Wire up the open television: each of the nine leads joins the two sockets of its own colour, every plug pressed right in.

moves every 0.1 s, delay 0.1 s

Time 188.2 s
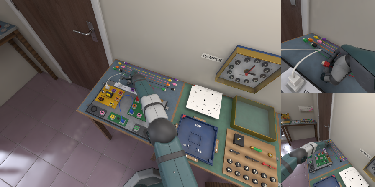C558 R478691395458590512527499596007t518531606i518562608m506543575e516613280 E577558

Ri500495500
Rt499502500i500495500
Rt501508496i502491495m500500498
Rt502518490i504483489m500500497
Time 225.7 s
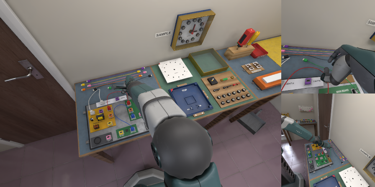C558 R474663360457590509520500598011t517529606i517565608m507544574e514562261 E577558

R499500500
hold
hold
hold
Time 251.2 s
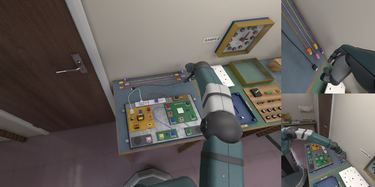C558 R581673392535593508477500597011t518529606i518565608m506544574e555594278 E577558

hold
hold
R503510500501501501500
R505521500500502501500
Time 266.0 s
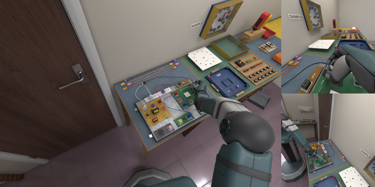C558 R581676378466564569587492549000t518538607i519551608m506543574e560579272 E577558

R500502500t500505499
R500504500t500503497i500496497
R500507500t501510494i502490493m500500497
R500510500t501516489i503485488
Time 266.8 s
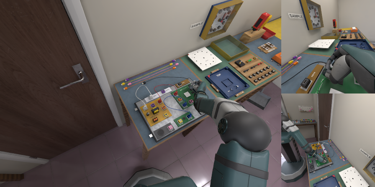C558 R582678378467563570586491549000t519540605i520549606m507543570e560581273 E577558

Rm500500497
Rm500500497
Rm500500497
Rm500500497
Rt500516491i503486491
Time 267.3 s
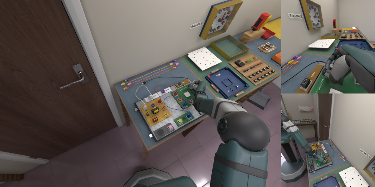C558 R582678379467563570586491549000t520540605i520549606m507544566e560582274 E577558

R500514500t499511494i501492494m500500501
R500511500t498500499i499504500m500498504
R500508500t498493502i498512502m500500506
R501503500t497491503i498514503m500500506
R501500499t496489504i497514504m500500503
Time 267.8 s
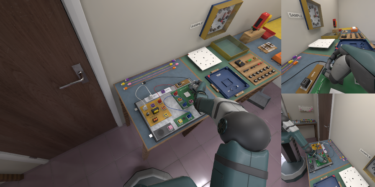C558 R581678378466564569586492550000t520540603i520552605m507542568e560581273 E577558

R500497498t496490503i498510502m500500502
R501493495t496492502i499502500m499501503
R502488492t498489500i500504499
R498482489499499498500t498483503i498515503m500501502
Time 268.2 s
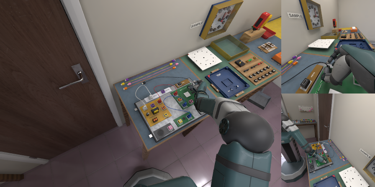C558 R582677377467564569587492549011t517528607i517566608m507543572e560579272 E577558

R490479488497496496500t499483510i498523515
R473481492494491492500t499485514
R456486496491486489500t500491511
R443491500489481486500
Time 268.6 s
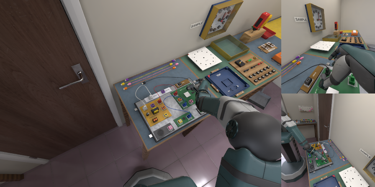C558 R577669373467569564583489555040t515510616i515587621m506544574e557570268 E577558

R435494502488478484500
R432495503489477484500
R431494504490476484500t500499500
R430495504490475484500
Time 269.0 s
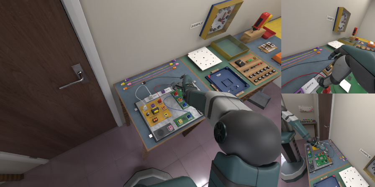C558 R552667372468585542559483579045t515506622i515589623m506544574e546564266 E577558

R430495504491475484500
R430495504492474484500
R430495503493474484500
R430496502493473484500
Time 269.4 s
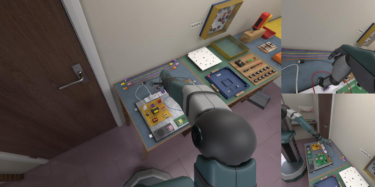C558 R523665373479596519522485596046t515505622i515589623m506544574e534564266 E577558

R430497502494473485500
R434496502495475486500
R442497501496478488500
R456498500497483491500
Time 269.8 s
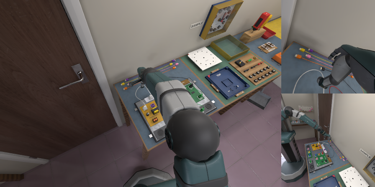C558 R496664373497600506481494598046t515505622i515589623m506544574e523569268 E577558

R471498500498489494500
R485499499
R494500499500499500500
hold
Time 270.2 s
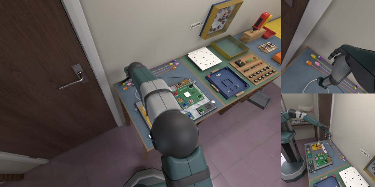C558 R483663373506600502463500593046t515505622i515589623m506544574e517574269 E577558

hold
hold
B507500501
B519500502
B533500503
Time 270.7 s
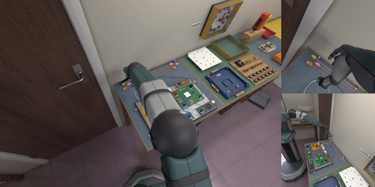C558 R483663373506600503463500593046t515505622i515589623m506544574e517574270 E577558

B545500504
B554500506
B560500507
B563500507
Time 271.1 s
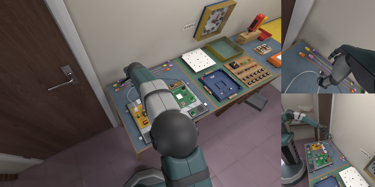C558 R483663373506600503463500593046t515505622i515589623m506544574e517574269 E577558

B564501507
B561501507
B554500505
B545500503
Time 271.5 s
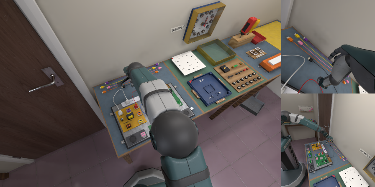C558 R482663373506600503463500593046t515505622i515589623m506544574e516574269 E577558

B533500504
B520500503
hold
hold
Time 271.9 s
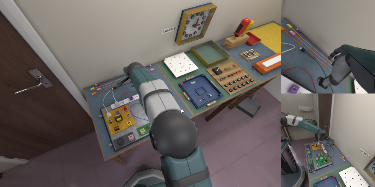C558 R482663373506600503463500593046t515505622i515589623m506544574e516574269 E577558

hold
hold
hold
hold
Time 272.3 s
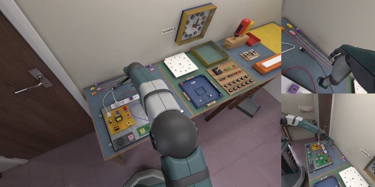C558 R482663373506600503463500593046t515505622i515589623m506544574e516574269 E577558

hold
R497502500t500503497i500494492
R493504501t501510490i501488485
R489506501500499500500t501513485i501489486
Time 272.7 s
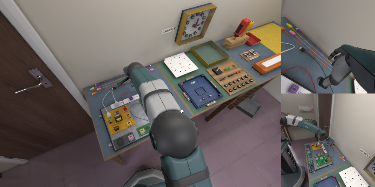C558 R482663374506600503463500593045t515506621i515587622m506544574e516574270 E577558

R486508502500499500500t501511488i501490492
R484509502500499501500t501508493i501491498
R483510502500498501500t501509498i501488500
R482510502t500504499i500499499
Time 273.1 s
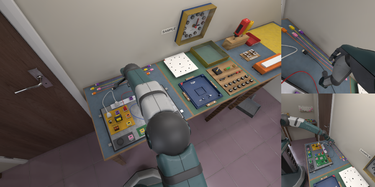C558 R476666374505600502462500592024t517519607i517573608m506544574e514578271 E577558

R481511502500498501500t500507498i501495497m500500498
R478516502500498500500t500505500i500497500m499500500
R474521503500497500500t500499499i501493499m500500499
R472524504501496500500t501505498i502488497m500500498
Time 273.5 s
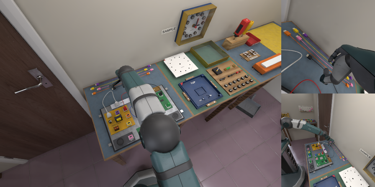C558 R468672375504600502459500591013t517527606i518566606m506544573e510585273 E577558

R474527503501497500500t501502500i500500501m500500501
R480527502500498500500t501502501
R487526501500499500500t500500501
R493522500
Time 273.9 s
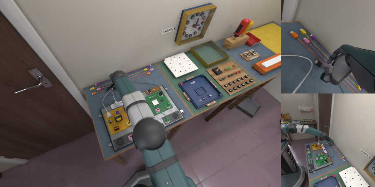C558 R458683377504600502455500589008t518530606i518562607m506544573e505600275 E577558

R497517500
R499511500501500500500
R500506500
R500503500
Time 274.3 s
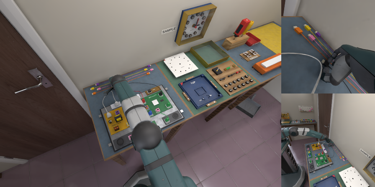C558 R456691377504600503454500589009t518530606i518564608m506544574e504608275 E577558

hold
R500502499
hold
hold
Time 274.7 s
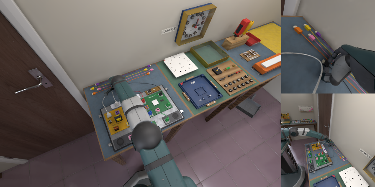C558 R456691377504600503454499589009t518530606i518563607m506544574e504608276 E577558

Rt500504501i500496501
R499502499
Rt500504500i500495500
Rt500503500i501494500
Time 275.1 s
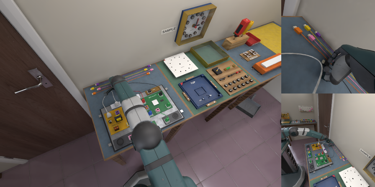C558 R456691377504600503454499589005t518533607i518562608m506544574e504608275 E577558

Ri500499499
Rt500502500
R500501498t501507496i502490495m500500499
R500497498t502515490i504481490m500500497
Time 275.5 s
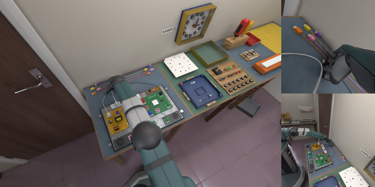C558 R456691377504600503454499589002t518535606i518561608m506544574e503608275 E577558

R502490499t503522485i505476484
R503482501501499499500t503522485i505477484m500500497
R507472503502497498500t503523484i505477483m500500497
R509465504504494496500m500500497
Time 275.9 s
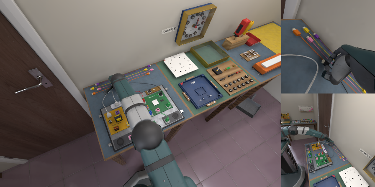C558 R457686377505600504453499588001t518535606i519559608m506544571e504604275 E577558

R511464503508489493500m500500497
R510468502512483489500
R508475500517477484500m500500497
R505483498520473480500
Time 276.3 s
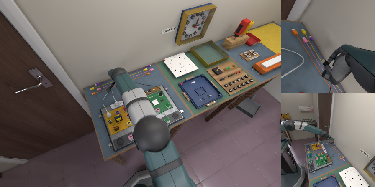C558 R461671379515597520437494577001t518536606i519560608m506544567e506591273 E577558

R504487497522472478500
R503489496522474478500m500501497
R503492497518480481500
R502495498512487487500
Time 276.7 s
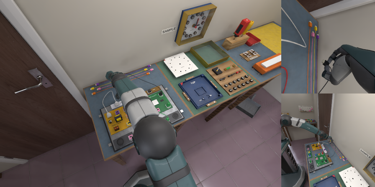C558 R463665379528578557411499545001t518536606i519560608m506544564e507580269 E577558

R501497499506493493500
hold
hold
hold
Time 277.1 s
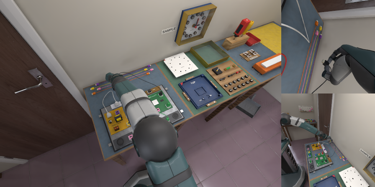C558 R463664379529570565407504537002t518536606i519560608m506545563e507577268 E577558

B500500495
B500500481
R502500500 B500500463
B500500449
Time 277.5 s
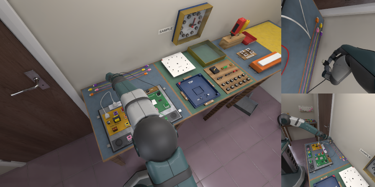C558 R464664379529570565407504537002t518536606i519560608m506545563e506577268 E577558

R501500500 B500500443
R500500500 B500500448
B500500462
B500500481
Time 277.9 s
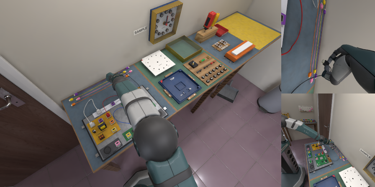C558 R464664380529570565407504537002t518536606i519560608m506545563e507578268 E577558

R499499499501500500500 B502500497
R498499499 B507500507
R500500500500500500500 B513500512
B520500516
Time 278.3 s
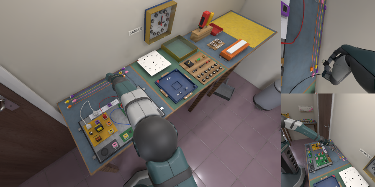C558 R464664379529570566407503537002t518536606i519560608m506545563e507577268 E577558

R501500500 B526500520
R500499499 B531501525
B536501530
R499500500 B542501533
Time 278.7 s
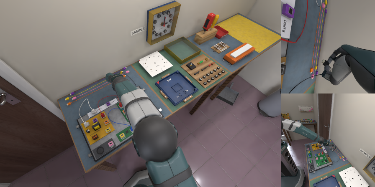C558 R463664379529570566407503537002t518536606i519560608m506545563e506577268 E577558

B547502535
B552502539
R499500499 B556502541
B560502544
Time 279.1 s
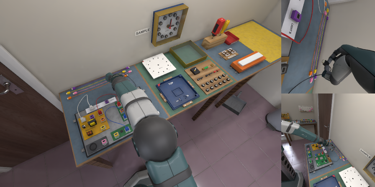C558 R464664380529570566407503537002t518536606i519560608m506545563e505578268 E577558

B564503549
B566503551
B569504552
B571504553
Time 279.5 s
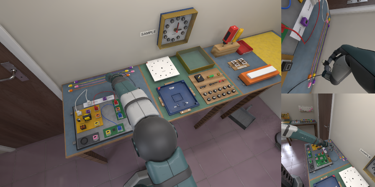C558 R463664379529570566407503537002t518536606i519560608m506545563e504578268 E577558

B573504554
B574504554
B575504555
B576504556
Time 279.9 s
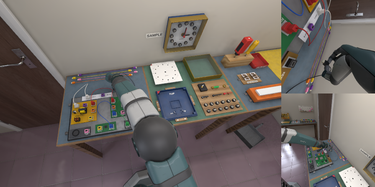C558 R463664379529570566407503537002t518536606i519560608m506545563e507578268 E577558

B575504556
B574504555
B573504554
B571504553
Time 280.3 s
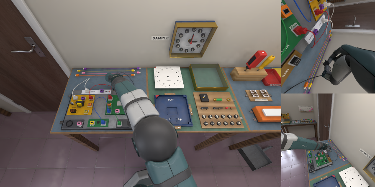C558 R463664379529570566407503537002t518536606i519560608m506545563e504578268 E577558

B569504551
B566504548
B562503546
B559503543
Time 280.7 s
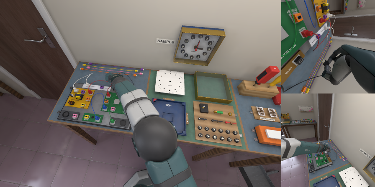C558 R463664379529570566407503537002t518536606i519560608m506545563e504578268 E577558

B555503540
B551503537
B546502533
B541502529
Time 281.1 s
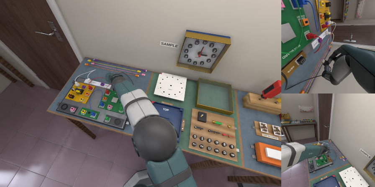C558 R463664379529570566407503537002t518536606i519560608m506545563e505578268 E577558

B535502525
B530501520
R500500500 B524501514
R502499500 B518501511
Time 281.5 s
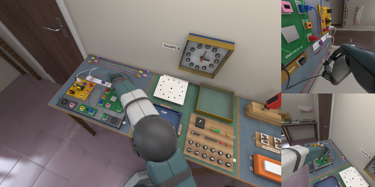C558 R463664379529570566407503537002t518536606i519560608m506545563e506578268 E577558

B512501508
B506501504
hold
hold
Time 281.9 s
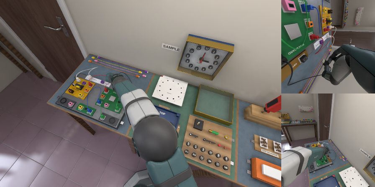C558 R464664379529570565407503537002t518536606i519560608m506545563e506577268 E577558

hold
R500500500
hold
hold
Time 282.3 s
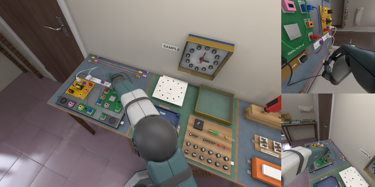C558 R464664379529570566407503537002t518536606i519560608m506545563e507577268 E577558

hold
hold
R500501500 B500500500
R500505499502500500500t502519487i504479485
R500511498504499501500t502515490i503482488m500501499
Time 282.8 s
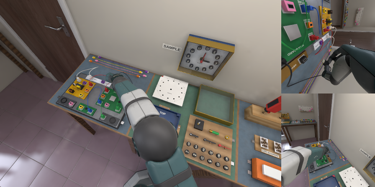C558 R464664380529570566407503537002t518536606i519560608m506545563e507578268 E577558

R500520497506499501500t501512493i502486492
R500525496507499501500t501510494i502488493
R500522496507499501500t501508495i501489494
R500516497505499501500t501507496i500490494
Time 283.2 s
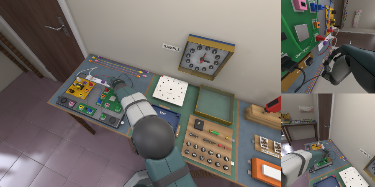C558 R463671379527565571407499536002t518535606i521559608m506546562e506581269 E577558

R500507499t501506497i500491495
Ri500492495
R500500499t501506497i500493496
hold
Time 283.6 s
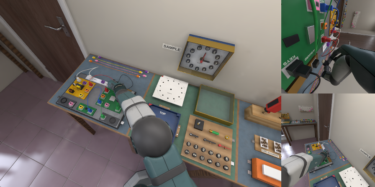C558 R463675378526562574406497535003t518534606i519558608m506546562e505583270 E577558

R500500500
R504500504501501500500t500506498
R509502508502502501500
R511503509503502501500i501494497
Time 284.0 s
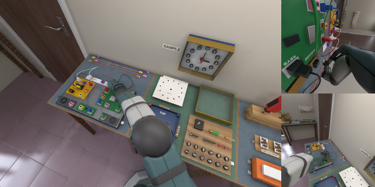C558 R464676379526562574407497535003t518534606i519558608m506546562e506584270 E577558

R510503509503502501500
R507505506
R503508501
R500506498
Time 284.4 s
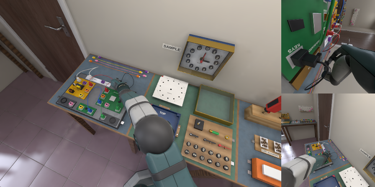C558 R468677382527560576408494538003t518534606i518558608m506546562e507587272 E577558

R499504497
R499502497
R499500496
R499498496500499500500
